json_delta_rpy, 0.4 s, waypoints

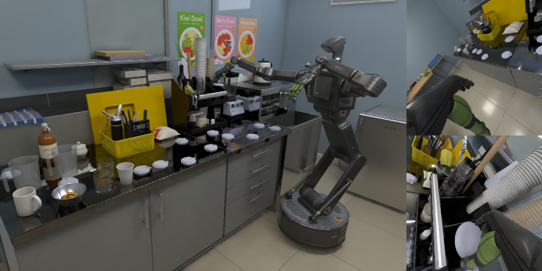R 631 -593 342, 4 -12 -99, 96 -26 7, 56, tips 15 -2 124, 15 95 126, 6 44 66, -10 42 59, -21 41 53. L 426 226 391, 0 0 -100, -100 0 0, 96, tips 15 12 123, 21 -106 124, 4 -106 125, -13 -107 122, -28 -104 102. Base. Camera 1382 1591 707, -26 -91 -33, -96 27 2

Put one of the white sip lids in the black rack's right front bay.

{"right": {"position": {"x": 4.4, "y": -5.4, "z": -80.8}, "rotation": {"roll": -0.3, "pitch": 1.5, "yaw": -0.1}, "grip": 0.43, "thumb": {"thumb_x": 0.4, "thumb_y": 6.0, "thumb_z": 0.8}, "index": {"index_x": 0.1, "index_y": -6.0, "index_z": 0.9}, "middle": {"middle_x": 0.0, "middle_y": 0.0, "middle_z": 0.5}, "ring": {"ring_x": 0.6, "ring_y": -0.5, "ring_z": 0.6}, "little": {"little_x": 0.4, "little_y": -0.3, "little_z": 0.5}}, "left": {"position": {"x": 0.6, "y": 0.3, "z": -0.3}}, "base": {"forward": 0.2, "left": 0.1, "turn_left": 0.0}}
